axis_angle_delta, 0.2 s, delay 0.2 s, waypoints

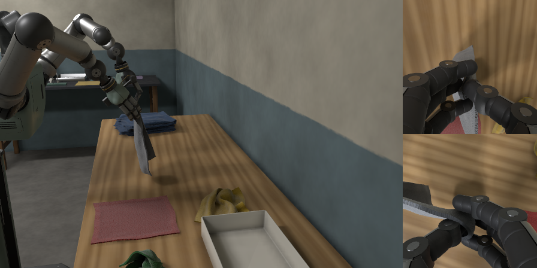R 511 -114 318, 57 21 -79, 35 -94 -1, 0, tips 0 -8 145, 23 -7 143, 0 9 149, -23 -4 143. L 513 94 325, 28 0 -96, 95 -16 28, 0, tips 0 3 142, 23 -2 143, 0 -15 148, -23 -2 144. Base. Camera 488 -1581 674, 19 94 -29, 98 -19 0

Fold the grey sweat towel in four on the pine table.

right position: 0.0 0.0 0.0; rotation: -0.40 -0.51 -0.76 0.5; thumb: 0.0 1.7 -0.9; index: 0.0 0.0 0.0; middle: 0.0 -1.5 -0.6; ring: 0.0 -0.1 -0.1
left position: 0.0 0.0 0.0; rotation: -0.29 0.10 0.95 16.9; thumb: 0.0 -0.6 -0.3; index: 0.0 -0.1 0.0; middle: 0.0 1.2 -0.4; ring: 0.0 0.0 0.0
base: 0.0 0.0 0.0
